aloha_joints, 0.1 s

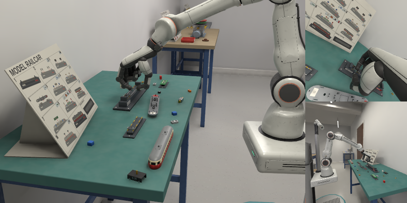R joints 12 5 111 -4 31 -13, 641 -95 69, 0 0 -100, 99 -17 0, 8, tips 24 44 155, 26 85 156, 9 62 97, -14 58 86, -30 57 78. Torso joints 397. Base. Camera 486 1193 485, 6 -94 -34, -100 -6 0
[0.210, 0.088, 1.939, -0.076, 0.546, -0.228, 0.06, 0.024, 0.044, 0.155, 0.026, 0.085, 0.156, 0.009, 0.062, 0.097, -0.014, 0.058, 0.086, -0.030, 0.057, 0.078, 0.397, 0.000, 0.000, 0.000]

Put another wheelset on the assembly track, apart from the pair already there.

[0.309, 0.138, 1.885, 0.022, 0.560, -0.400, 0.04, 0.025, 0.046, 0.153, 0.026, 0.083, 0.156, 0.009, 0.062, 0.098, -0.015, 0.058, 0.086, -0.030, 0.057, 0.079, 0.397, 0.000, 0.000, 0.000]
